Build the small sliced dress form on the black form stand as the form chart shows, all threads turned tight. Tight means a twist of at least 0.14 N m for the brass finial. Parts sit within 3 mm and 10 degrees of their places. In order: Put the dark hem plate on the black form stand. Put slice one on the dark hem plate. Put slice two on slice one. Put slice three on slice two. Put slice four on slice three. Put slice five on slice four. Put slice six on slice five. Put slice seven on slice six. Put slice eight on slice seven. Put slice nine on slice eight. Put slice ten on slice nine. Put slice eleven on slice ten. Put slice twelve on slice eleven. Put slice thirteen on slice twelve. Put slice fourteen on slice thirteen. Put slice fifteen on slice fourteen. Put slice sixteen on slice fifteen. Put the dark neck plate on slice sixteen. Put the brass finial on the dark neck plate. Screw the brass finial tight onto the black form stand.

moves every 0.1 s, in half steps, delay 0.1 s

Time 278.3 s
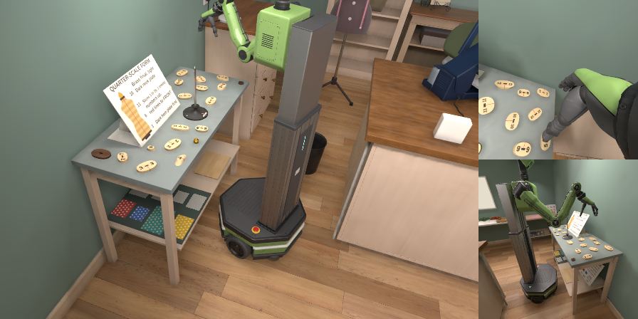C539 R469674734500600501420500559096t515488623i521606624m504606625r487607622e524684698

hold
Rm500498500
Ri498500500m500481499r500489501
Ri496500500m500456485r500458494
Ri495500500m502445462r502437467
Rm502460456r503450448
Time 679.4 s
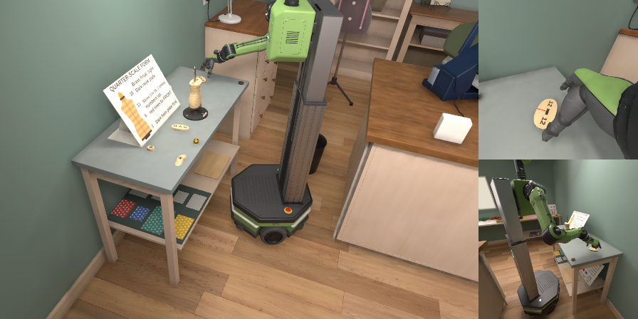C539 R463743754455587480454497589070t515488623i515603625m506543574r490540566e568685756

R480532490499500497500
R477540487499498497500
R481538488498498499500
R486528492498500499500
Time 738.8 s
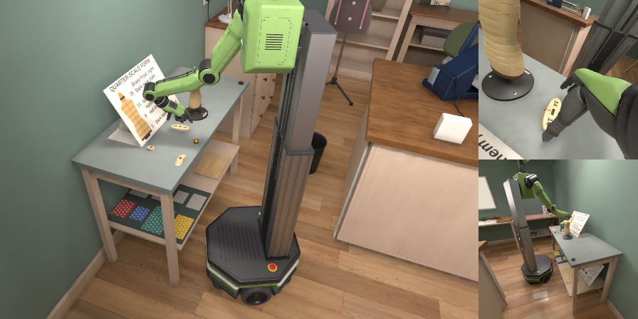C539 R443743618504596529599500488072t515487623i515606624m507543574r490540566e480669602

R501532498e498530499
R501544498e498540499
R498542499e498540499
R498532499e500540500
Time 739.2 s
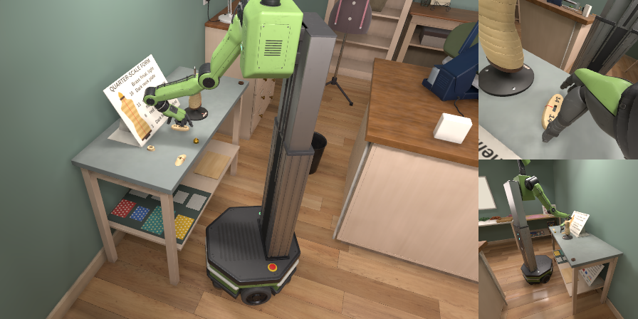C539 R443751618504596529599500488072t515487623i515606624m507543574r490540566e480676602

Re502524501
hold
hold
R502502501
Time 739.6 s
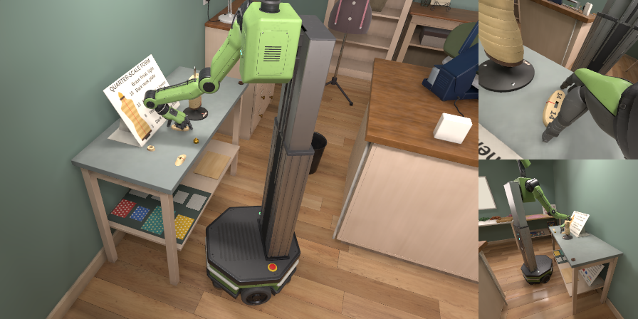C539 R443752618504596529599500488072t515487623i515606624m507543574r490540566e480679602

hold
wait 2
Rt500503501i499492502
R500502500t500512502i499483502
Rt500511501i500484501
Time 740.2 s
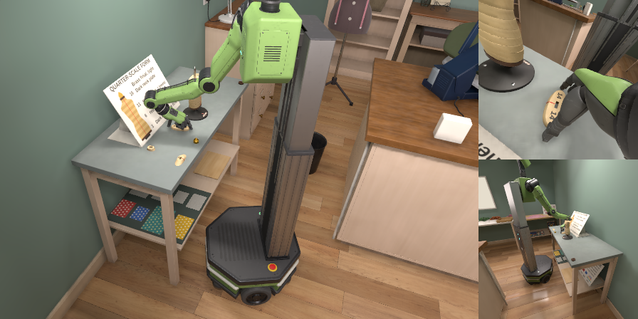C539 R443753618504596529599500488063t515492624i515597626m507543574r490540566e480679602

Rt500512500
Rt500503501i500499501
Rt500507502i500494502m500500498r500500498
Rt500510503i501487502m500500497r500500497
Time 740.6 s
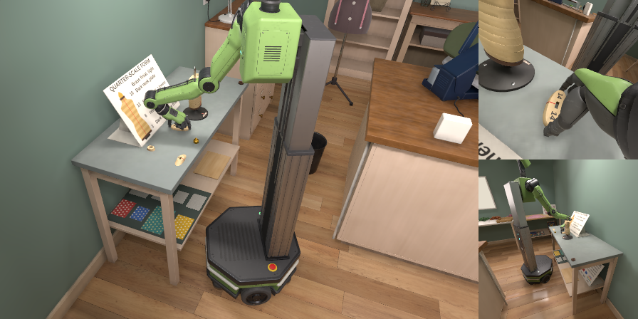C539 R443753618504596529599500488059t515495624i515596626m507543574r490540565e480678602

Rm500500497r500500497
Rt500511502m500500497r500500497
Rm500500497r500500497
Ri500489501m500500497r500500497
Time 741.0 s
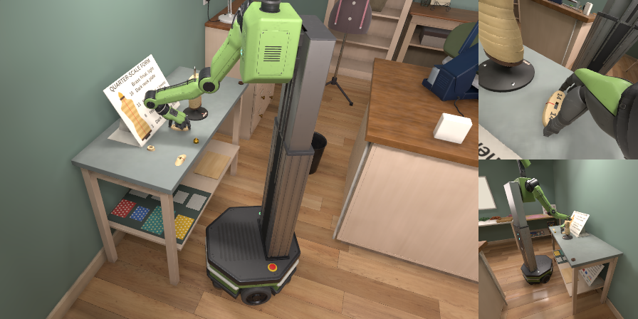C539 R443753618504596529599500488058t515495625i515594626m507543569r490540561e480679602

Rm500500497r500500497
hold
Rm500500497r500501498
hold
hold
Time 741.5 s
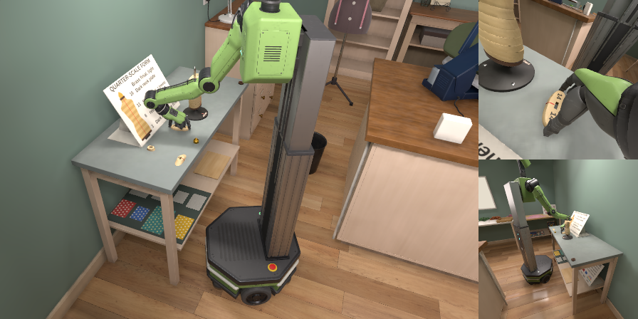C539 R443753618504596529599500488058t515495625i515594626m507543565r490541558e480679602

R500496500m500501498r500501498
R500484500e498482499
R500468500e496466499
R500460500e496456499
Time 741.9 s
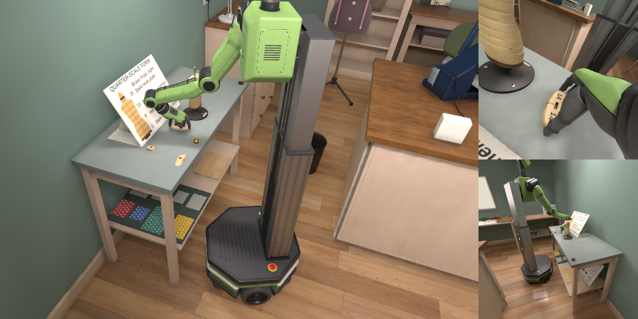C539 R443749618504596529599500488059t515495625i515594626m507544563r490542556e480675602

R501470498e498468499
R501484498e498484499
hold
hold
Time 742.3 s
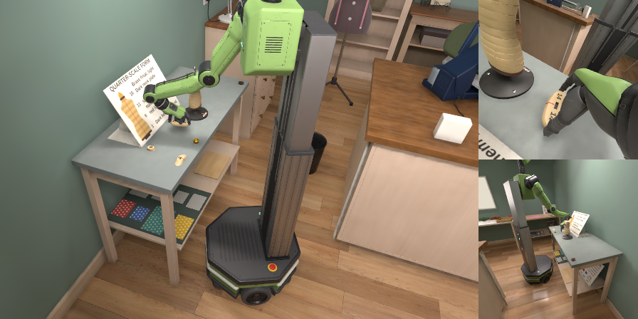C539 R443745618504596529599500488059t515495625i515594626m507544563r490542556e480671602

R500500500
hold
R497498501
R486488509503502508500
R470474521509506516500
